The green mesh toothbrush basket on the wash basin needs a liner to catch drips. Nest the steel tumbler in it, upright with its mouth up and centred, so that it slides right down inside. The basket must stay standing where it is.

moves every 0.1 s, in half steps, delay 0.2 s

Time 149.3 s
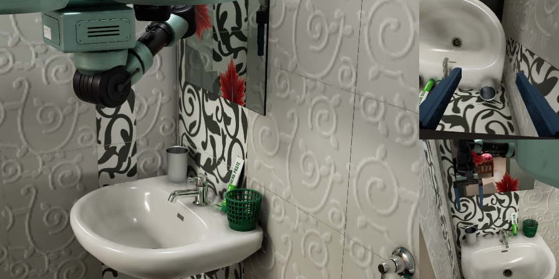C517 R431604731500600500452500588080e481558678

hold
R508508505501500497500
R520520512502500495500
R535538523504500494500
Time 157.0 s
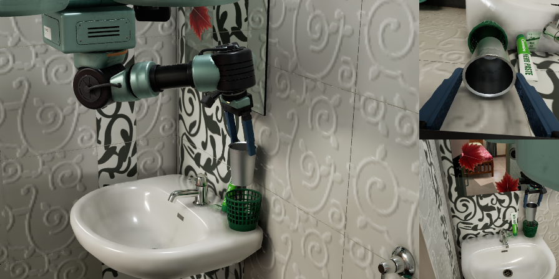C517 R523644677518598510452500588074e513573596

hold
hold
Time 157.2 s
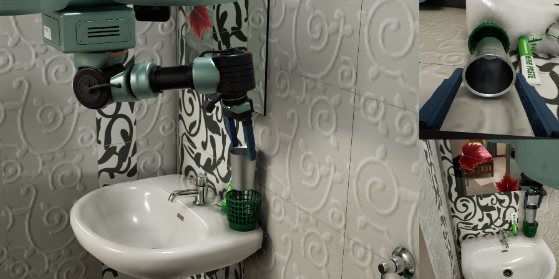C517 R523646677518598510452500588074e513575596

R502512499
R504530499
R502552499
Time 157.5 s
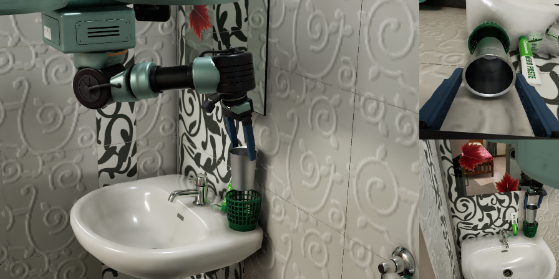C517 R523646677518598510452500588074e513575596

R502568499
R502576499e505546502
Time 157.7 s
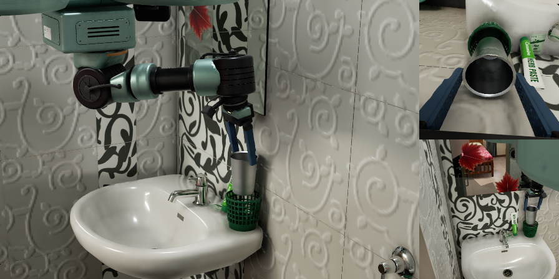C517 R523650677518598510452500588074e513576596

R500574500
R498558501
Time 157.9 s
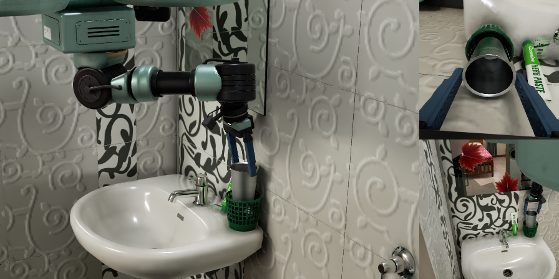C517 R524658677518598510452500588074e514580596

R500540500
R500526500
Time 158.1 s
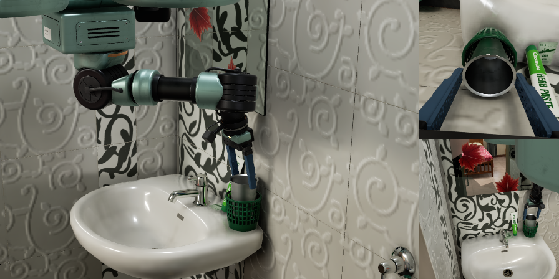C517 R524666677518598510452500588074e514585597

R499518498
hold
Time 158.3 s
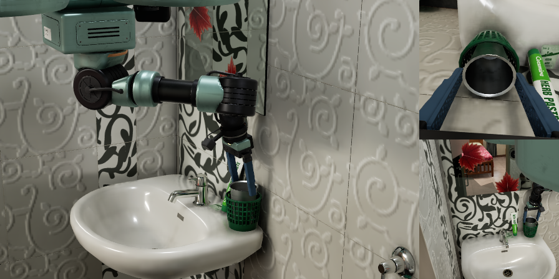C517 R524670677518598510452500588074e515588597

R500502500
hold
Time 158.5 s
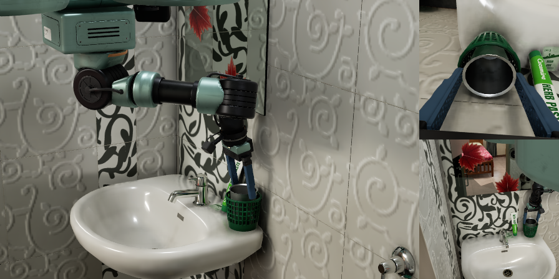C517 R524672677518598510452500588074e515589598

hold
R500500500
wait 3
R500500500500500500510
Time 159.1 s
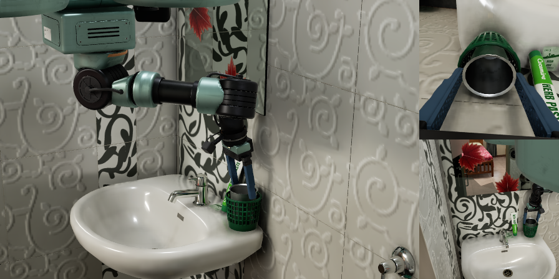C517 R524672677518598510452500588074e515589598

hold
hold
hold
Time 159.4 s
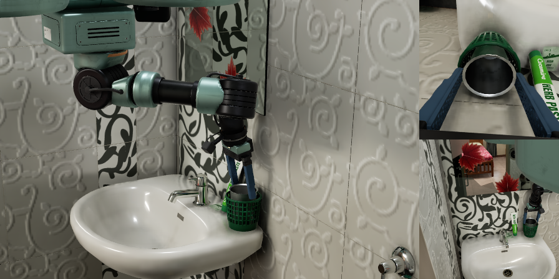C517 R524672677518598510452500588079e515589598

R500496500
R497482499
R492464497
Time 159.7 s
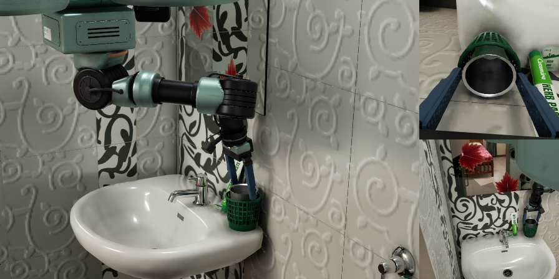C517 R524672676518598510452500588080e515589598

R489444494
R486430491
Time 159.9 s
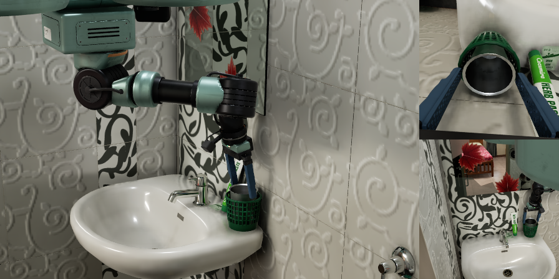C517 R523670676518598510452500588080e514588597

R486422491
R486430492
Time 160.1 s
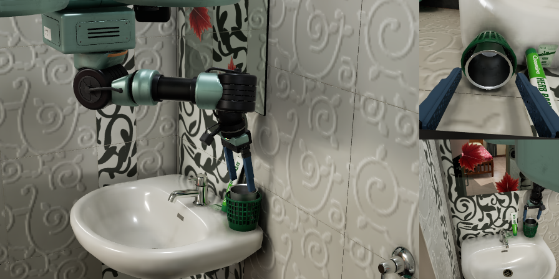C517 R522664676518598510452500588080e514584596

R490448495
R495468498
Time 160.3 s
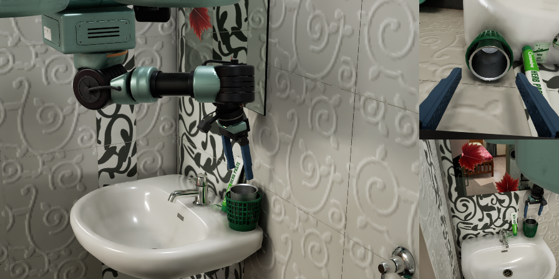C517 R520655675518598510452500588080e513579594

R497486499
hold
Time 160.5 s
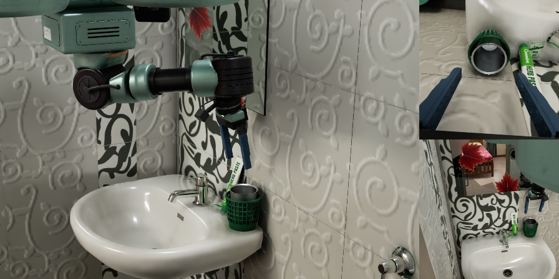C517 R519650674518598510452500588080e512575593

hold
hold
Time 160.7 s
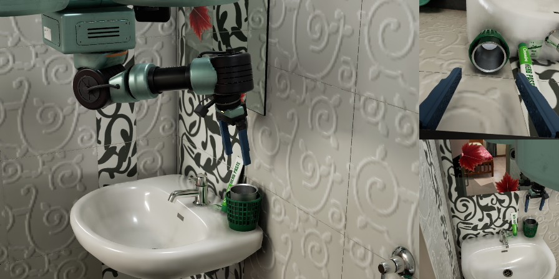C517 R519647674518598510452500588080e512575593

hold
hold
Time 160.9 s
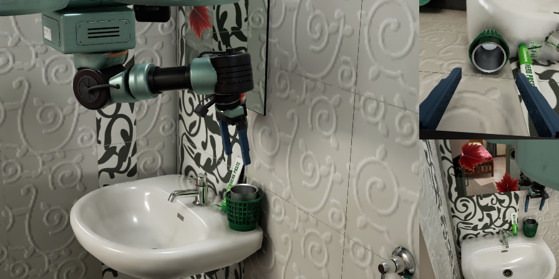C517 R519647674518598510452500588080e512574593

hold
hold
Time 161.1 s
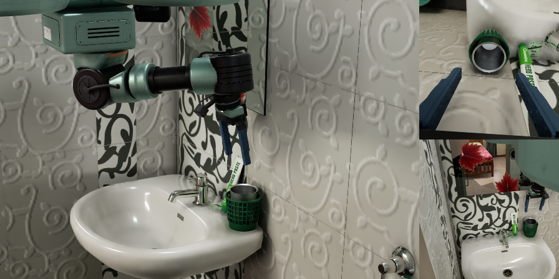C517 R519647674518598510452500588080e512575593

hold
hold
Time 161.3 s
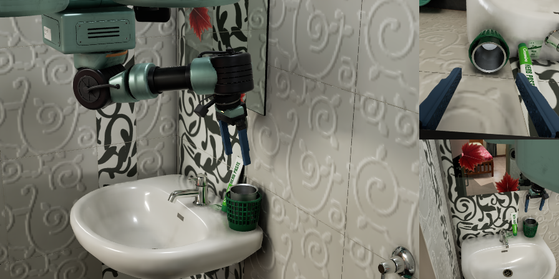C517 R519647674518598510452500588080e512575593

hold
